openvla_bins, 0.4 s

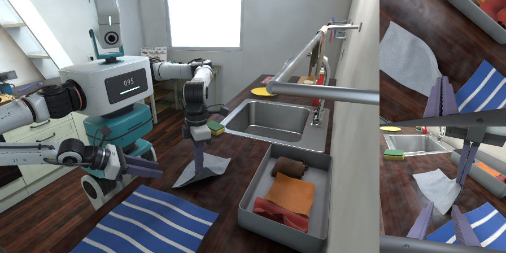R -111 144 730, 81 28 52, 40 38 -83, 41. L 31 136 736, 6 90 44, 23 41 -88, 2. Base. Camera 1444, -6 -90 -44

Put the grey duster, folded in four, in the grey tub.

128 128 128 128 128 128 81 122 107 141 128 128 128 0 128 128 128
